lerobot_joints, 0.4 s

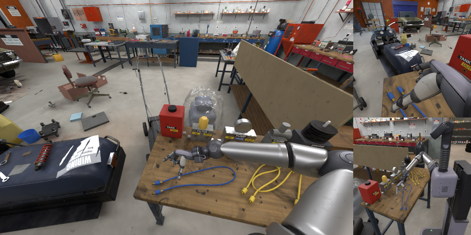R joints 130 70 33 129 -37 -20 -1, 377 -54 138, -35 65 -67, 89 46 -2, 61, tips 13 -11 103, 13 89 104, 5 37 62, -9 34 56. Torso joints 775. Base. Camera 133 -22 618, 75 -17 -64, -22 -98 0
{"j1.pos": 130.4, "j2.pos": 69.7, "j3.pos": 32.7, "j4.pos": 128.9, "j5.pos": -37.0, "j6.pos": -20.2, "j7.pos": -1.2, "grip.pos": 75, "thumb_x.pos": 12.7, "thumb_y.pos": -10.6, "thumb_z.pos": 103.2, "index_x.pos": 12.9, "index_y.pos": 88.8, "index_z.pos": 103.9, "middle_x.pos": 4.9, "middle_y.pos": 36.6, "middle_z.pos": 62.3, "ring_x.pos": -8.5, "ring_y.pos": 33.9, "ring_z.pos": 55.7, "t1.pos": 774.5, "forward.pos": 0.0, "left.pos": 0.0, "turn_left.pos": 0.0}

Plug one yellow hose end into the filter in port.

{"j1.pos": 135.4, "j2.pos": 77.9, "j3.pos": 27.7, "j4.pos": 128.8, "j5.pos": -41.2, "j6.pos": -26.7, "j7.pos": -2.2, "grip.pos": 55, "thumb_x.pos": 12.7, "thumb_y.pos": 1.8, "thumb_z.pos": 104.4, "index_x.pos": 12.9, "index_y.pos": 77.8, "index_z.pos": 104.9, "middle_x.pos": 4.9, "middle_y.pos": 36.6, "middle_z.pos": 62.1, "ring_x.pos": -8.6, "ring_y.pos": 33.4, "ring_z.pos": 56.2, "t1.pos": 774.5, "forward.pos": 0.1, "left.pos": 0.2, "turn_left.pos": 0.0}
